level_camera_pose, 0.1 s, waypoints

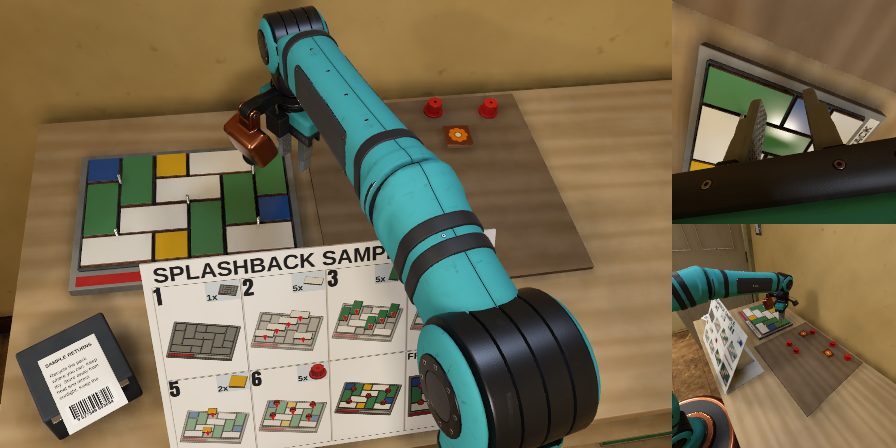R -18 787 712, 2 100 -3, 70 -3 -71, 36. Base. Camera 884, 5 81 59, 100 -6 0
R496697428502600497570497429036 B500500500

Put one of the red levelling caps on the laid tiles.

R518697425501600499586498449036
